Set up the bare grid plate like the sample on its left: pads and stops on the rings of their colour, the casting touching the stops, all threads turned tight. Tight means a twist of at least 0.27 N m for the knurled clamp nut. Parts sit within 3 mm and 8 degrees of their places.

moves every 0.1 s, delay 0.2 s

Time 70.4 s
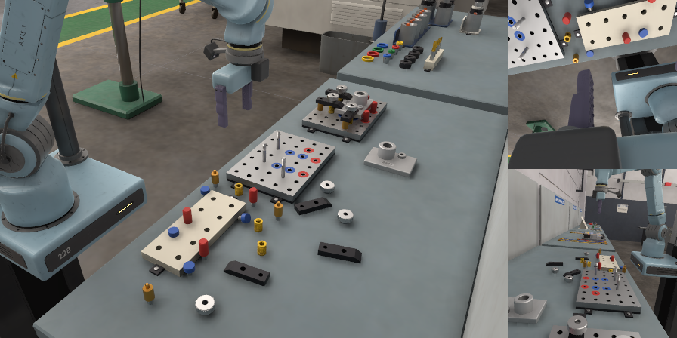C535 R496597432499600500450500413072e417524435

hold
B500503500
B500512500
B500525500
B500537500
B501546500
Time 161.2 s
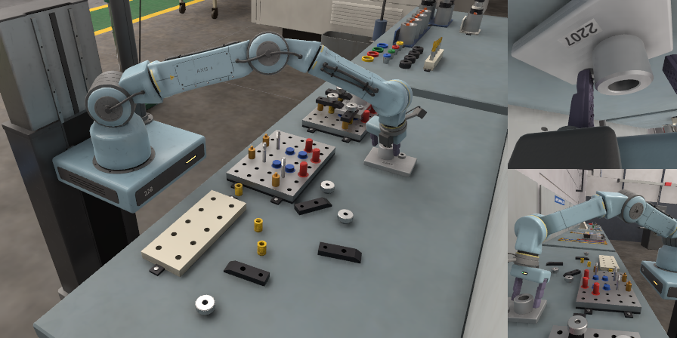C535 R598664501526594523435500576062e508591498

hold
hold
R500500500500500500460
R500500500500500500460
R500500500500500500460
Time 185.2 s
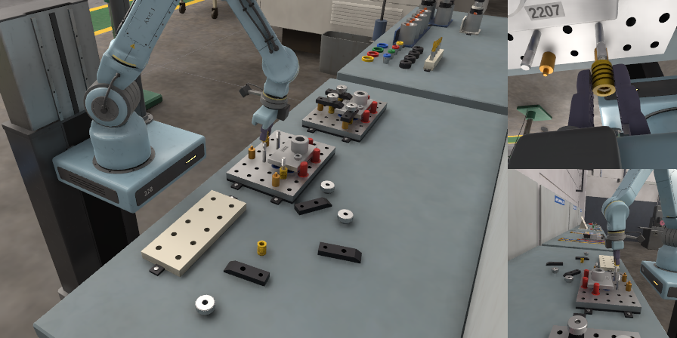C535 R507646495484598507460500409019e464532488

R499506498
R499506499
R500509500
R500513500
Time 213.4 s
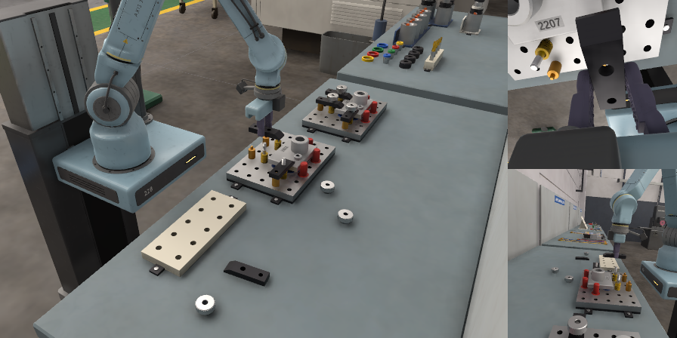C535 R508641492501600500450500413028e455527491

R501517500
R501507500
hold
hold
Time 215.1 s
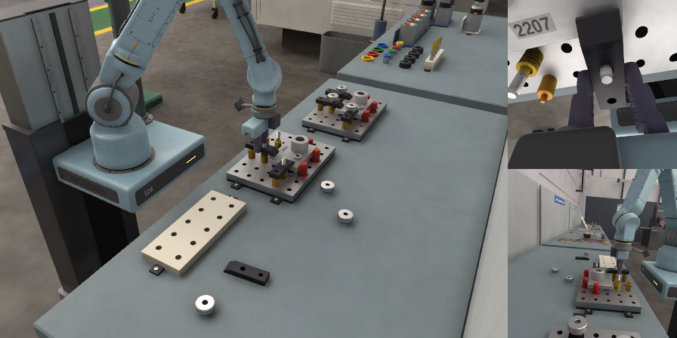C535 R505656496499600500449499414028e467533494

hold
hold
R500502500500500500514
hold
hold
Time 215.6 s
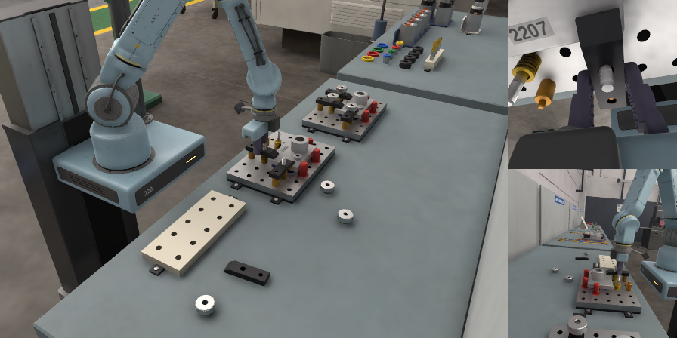C535 R505658496499600500449499414028e468534494

hold
R499493500
R500482501
R500471498500502500500
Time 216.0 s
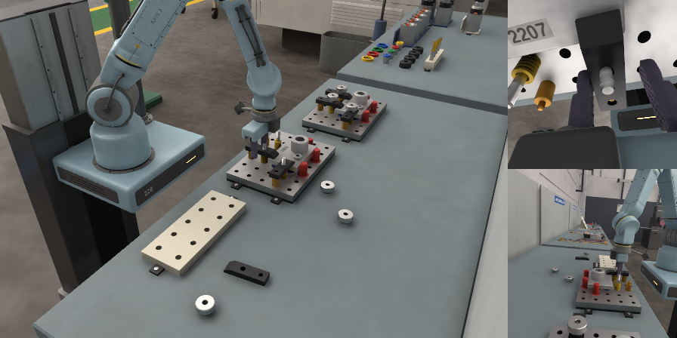C535 R505659496499600500449499414042e468534494

R499462491500507500500
R498468478500518500500
R496489462500531500500
R496506451500539500500
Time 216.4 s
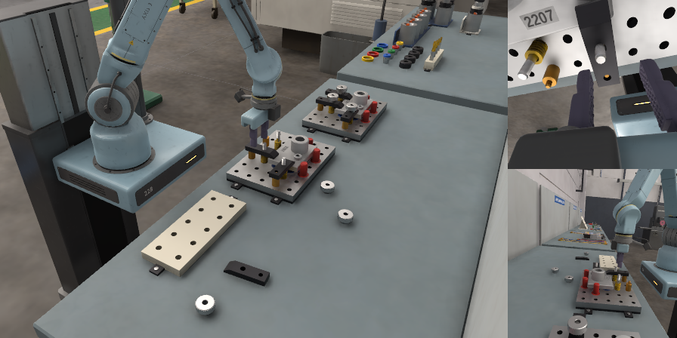C535 R505647495499600500445499416042e458528494

R495510448500542500500
R495510449500542500500
R495510449500542500500
R495510448500542500500
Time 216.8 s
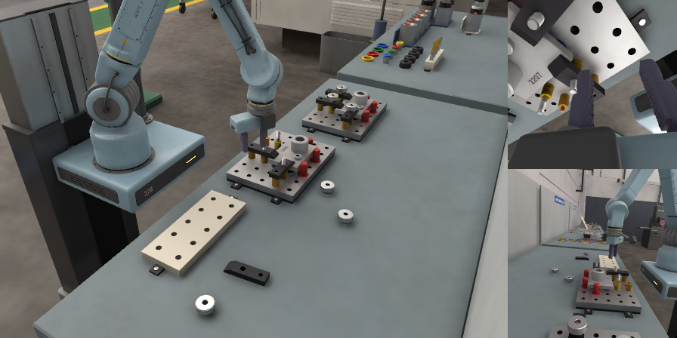C535 R503646476499600500410499457042e458528488

R495510448500541500500
R495510450500540500500
R495510450500541500500
R495510449500542500500
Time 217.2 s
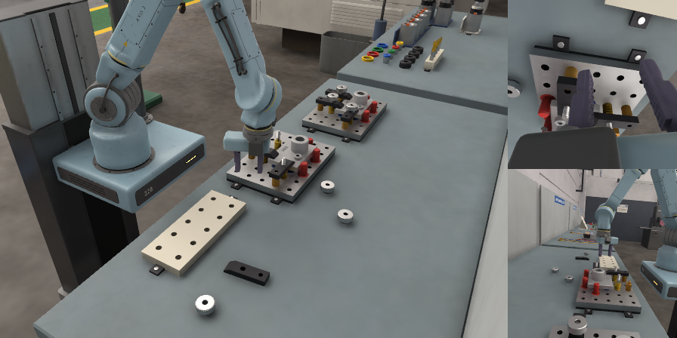C535 R502650453499600501402499519042e464532480

R495510449500541500500
R494510449499541500500
R494510450499541500500
R495510449500541499500
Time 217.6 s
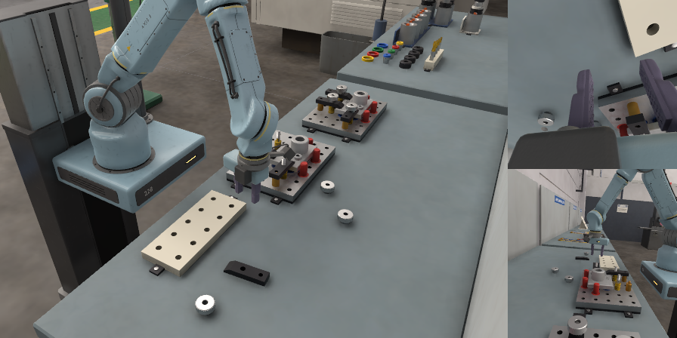C535 R500655431499600501433499574042e472539472

R495510449500541499500
R495511450500541500500
R495510450500540500500
R496513458500533500500
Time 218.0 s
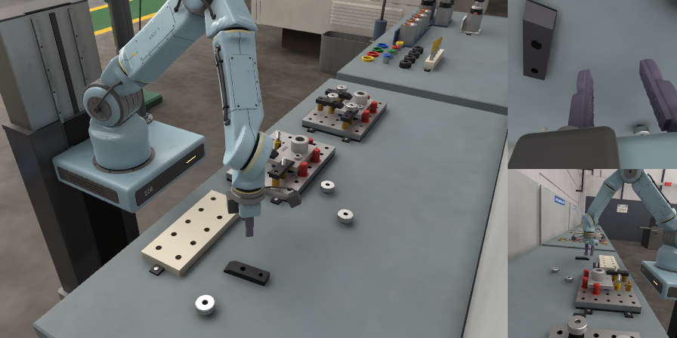C535 R498659408500600501490499600042e480549462

R497517474499521500500
R499515489499510500500
R499507496
hold
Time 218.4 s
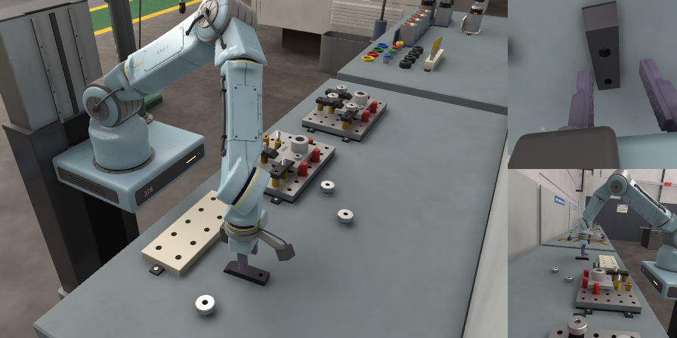C535 R496665391500600500538500592042e487562452

hold
R501500501500500500500
hold
hold
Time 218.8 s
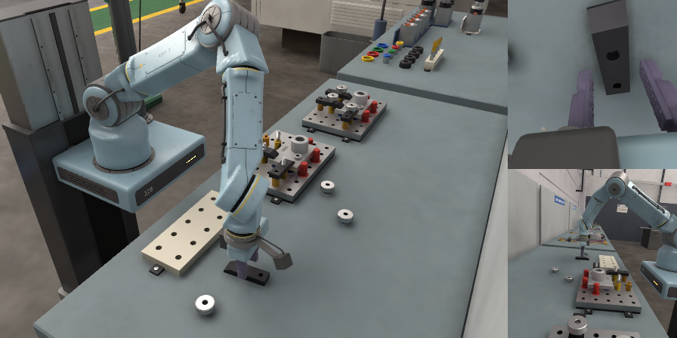C535 R496667390500600500541500591042e487564451

R501503501
R502506503500500499500
R502508503
R500508502
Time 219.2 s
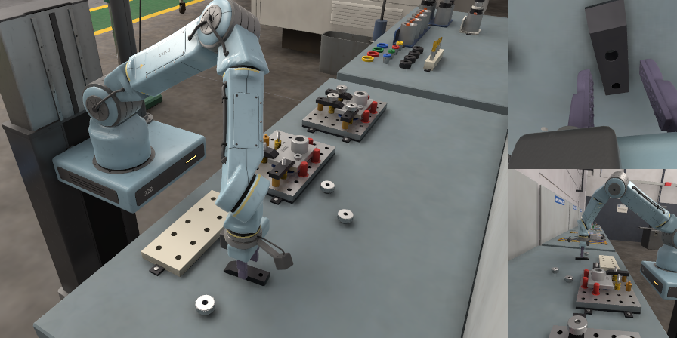C535 R496667390500600500541500591042e487564452

R500507501
R501506501
hold
hold
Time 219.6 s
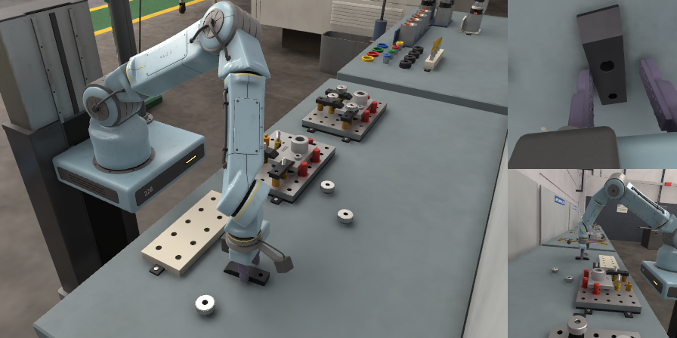C535 R497670391500600500541500591042e488565451

hold
R500500500500500500460
R500500500500500500460
R500500500500500500460
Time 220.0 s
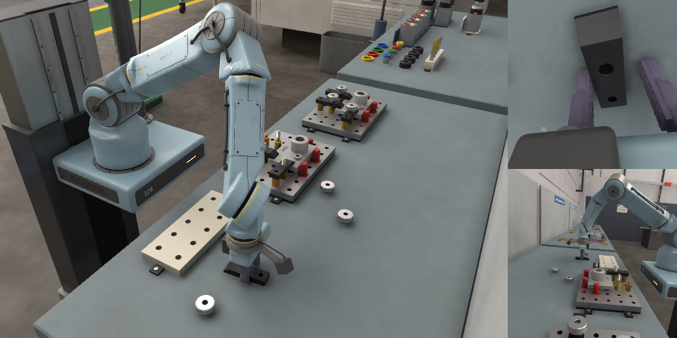C535 R497671391501600500541500591042e488566451

hold
hold
hold
R500492501
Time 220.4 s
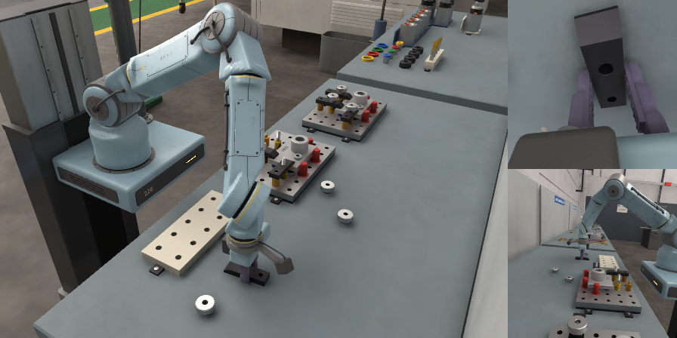C535 R497671391500600500541500591028e488566451

R500477501
R501469511500492500500
R504471528500480500500
R508479542500470500500
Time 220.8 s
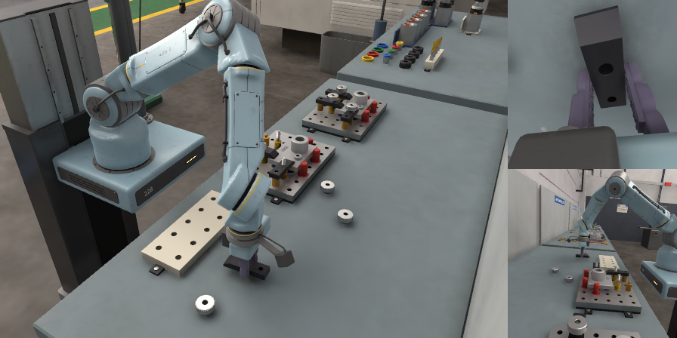C535 R497665392501600500540500592027e487563453

R508486549500466501500
R508491551500464501500
R509491551500464500500
R509491551500464500500
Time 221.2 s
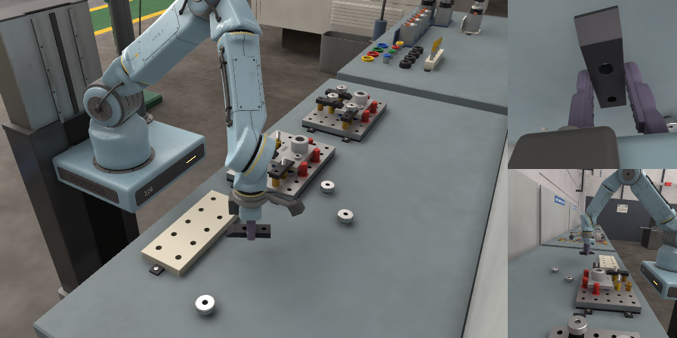C535 R499658408500600500502500600027e481550464

R508491551500464501500
R508491551500464501500
R508491551500464500500
R509492551500464500500
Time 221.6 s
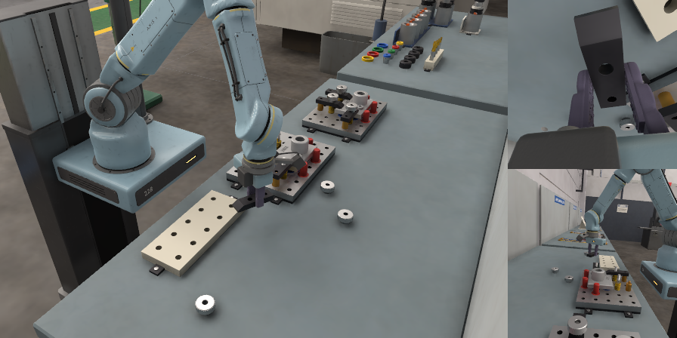C535 R503654433500600500443500582027e475541475

R508492551500464500500
R508491551500464501500
R508490551500464501500
R509491551500464500500
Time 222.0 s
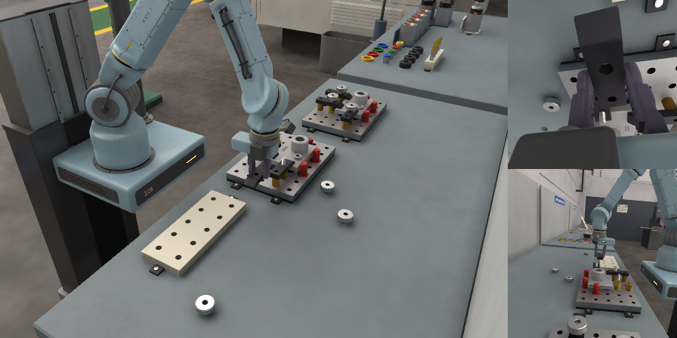C535 R506650455500600500408500540027e468534484

R508492550501465500500
R508491551500464500500
R509491552500464500500
R509491552500464500500
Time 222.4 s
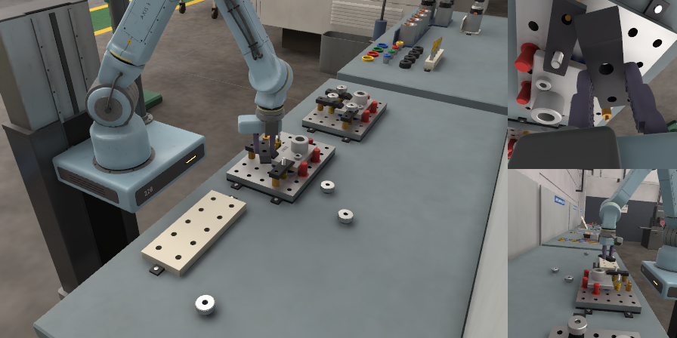C535 R509647478500600500401500486027e463531492

R508491550500464500500
R508492550500464500500
R508495549500465500500
R506503539500473500500
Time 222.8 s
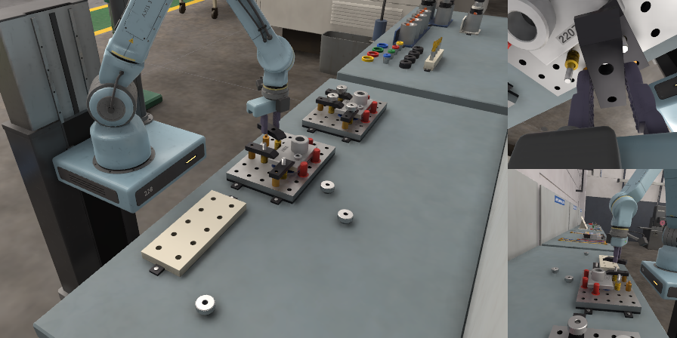C535 R512643498500600500420500440027e460529499

R503515520500486500500
R501518506
R501511500
R500503499
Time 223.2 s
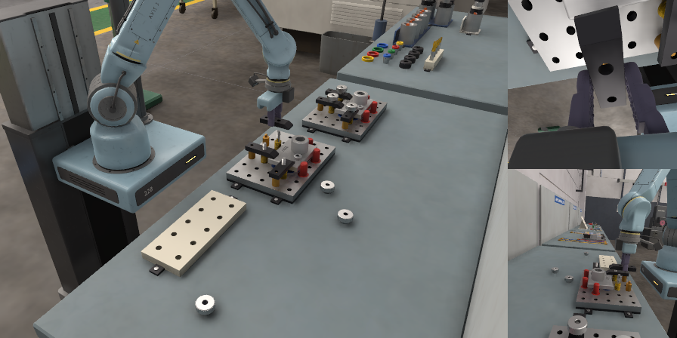C535 R515646514500600500450500414027e463532504

hold
R500500499500500500500
hold
R500499500
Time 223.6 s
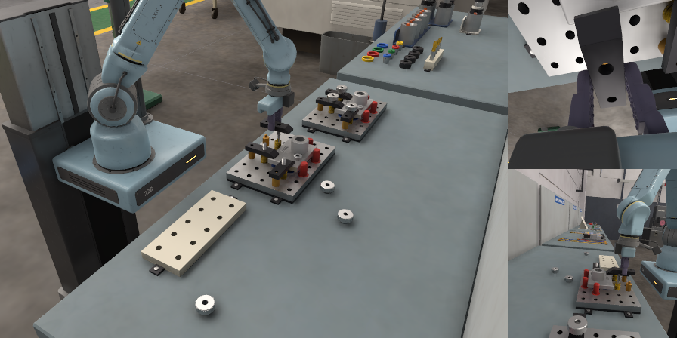C535 R515648514500600500449500414027e465533504

R499500501
R499501501500500501500
R499503500
R500505500500500501500
